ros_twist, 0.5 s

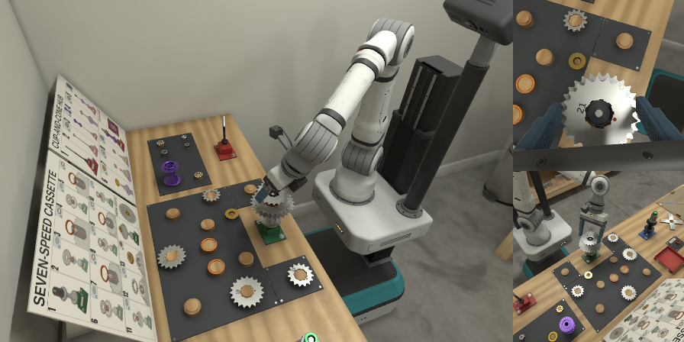R 450 141 162, 19 -41 -89, -91 -41 0, 86. Camera 721 701 762, -28 -70 -66, -94 35 3

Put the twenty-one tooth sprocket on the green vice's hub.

twist: {linear: {x: 0.002, y: 0.000, z: -0.009}, angular: {x: 0.00, y: 0.00, z: -0.02}}
gripper: {position: 0.076}
